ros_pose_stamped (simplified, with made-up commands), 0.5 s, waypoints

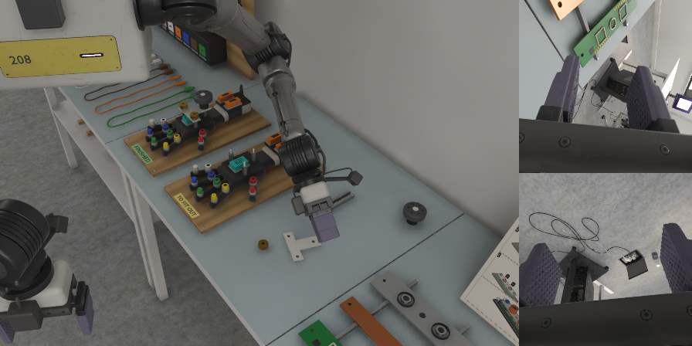R 518 13 335, 0 0 -100, 0 100 0, 94. L 260 477 163, 77 22 -59, 62 -9 78, 46. Base. Camera 936 260 958, -74 8 -67, 12 99 -1
right_pose: {position: {x: 0.5177, y: 0.0131, z: 0.3352}, orientation: {x: 0.000, y: 1.000, z: 0.000, w: 0.000}}
right_gripper: {position: 0.0940}
left_pose: {position: {x: 0.2598, y: 0.4773, z: 0.1630}, orientation: {x: 0.626, y: 0.637, z: 0.393, w: 0.220}}
left_gripper: {position: 0.0456}
base: {forward: 0.0000, left: 0.0000, turn_left: 0.000}

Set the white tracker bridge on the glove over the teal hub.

right_pose: {position: {x: 0.5176, y: 0.0130, z: 0.3357}, orientation: {x: 0.000, y: 1.000, z: 0.000, w: 0.000}}
left_pose: {position: {x: 0.1900, y: 0.4817, z: 0.1195}, orientation: {x: 0.640, y: 0.750, z: 0.154, w: 0.065}}
base: {forward: 0.0001, left: 0.0001, turn_left: 0.000}
